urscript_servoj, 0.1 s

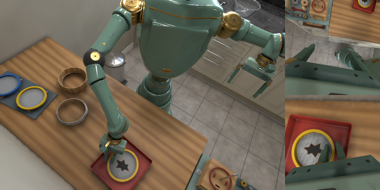R joints 82 28 -107 64 -137 56 52, 656 -258 26, 49 -12 -86, -21 -98 2, 23. L joints 68 76 -35 135 -121 114 -15, 367 289 321, 34 -21 -92, -55 -83 -1, 110. Torso joints 385. Base. Camera 849 -188 891, -55 6 -83, -7 99 12
servoj([1.4307, 0.4949, -1.8755, 1.1138, -2.3990, 0.9845, 0.9122]) # right
rq_move(201) # right
servoj([1.1831, 1.3348, -0.6055, 2.3628, -2.1205, 1.9918, -0.2531]) # left
rq_move(0) # left
set_torso([0.385])
set_base([0.000, 0.000, 0.0000])

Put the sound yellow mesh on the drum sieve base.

servoj([1.4430, 0.5057, -1.8771, 1.1356, -2.4013, 0.9965, 0.9136]) # right
